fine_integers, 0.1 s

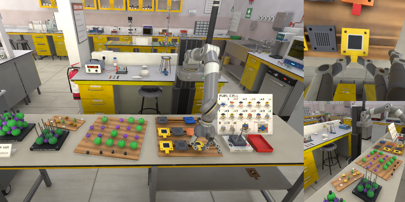R 768 -63 58, 0 0 -100, -2 100 0, 17, tips 0 -23 176, 30 104 172, 0 18 178, -30 105 171. Base. Camera 1484 -381 775, -87 3 -49, 1 100 3
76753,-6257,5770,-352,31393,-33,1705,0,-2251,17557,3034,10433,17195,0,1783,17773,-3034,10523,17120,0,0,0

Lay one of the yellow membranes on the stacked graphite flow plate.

76616,-4510,8255,-343,31518,9,207,0,-1676,17377,3034,9865,17442,0,929,17463,-3034,9823,17521,0,0,-3
